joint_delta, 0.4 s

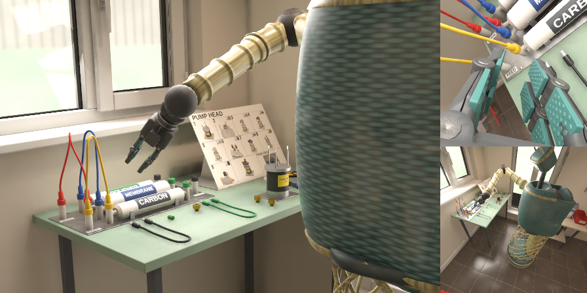R joints 109 44 58 124 45 65 -12, 746 -148 988, 67 -2 -75, -71 -32 -63, 31. Torso joints 691. Base. Camera -200 1024 1316, 49 -85 -19, -87 -50 -2

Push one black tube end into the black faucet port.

R398515579510406581854500
